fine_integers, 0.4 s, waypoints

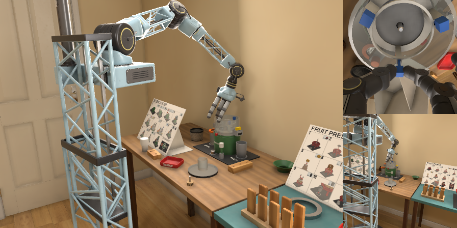R 707 -26 224, -22 29 -93, -91 -40 10, 7, tips 0 -17 175, 30 95 176, 0 14 178, -30 95 176. Camera -668 -1169 707, 64 73 -25, 74 -67 -5
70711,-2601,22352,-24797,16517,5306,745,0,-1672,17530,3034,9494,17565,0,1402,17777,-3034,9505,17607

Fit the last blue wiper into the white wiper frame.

70771,-2610,21698,-24831,16577,5450,0,0,64,16736,3034,9502,17557,0,-1374,16362,-3034,9557,17610
